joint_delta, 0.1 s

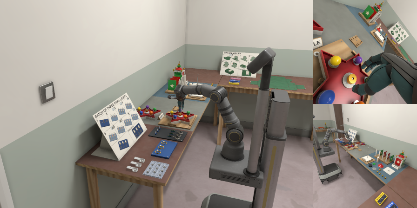R joints -2 21 -28 86 -27 62 76, 474 -251 876, 0 0 -100, 2 -100 0, 43, tips 12 11 105, 20 67 105, 5 68 105. Torso joints 351. Base. Camera 17 1524 1640, 32 -87 -37, -94 -34 -1

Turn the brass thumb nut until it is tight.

R494438494487489560462501t500500500i500500500m500500500 B500500500
